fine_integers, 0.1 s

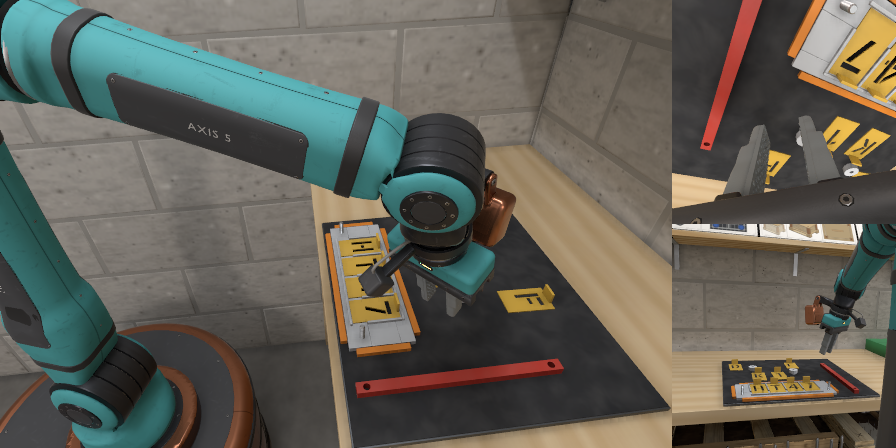R 642 78 116, 14 25 -96, -85 52 1, 28. Camera 605 -293 507, -21 77 -60, 97 24 -3
64239,7831,11592,-14082,25175,2225,2798

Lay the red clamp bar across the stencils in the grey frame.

66643,5102,11521,-9177,28726,676,2798
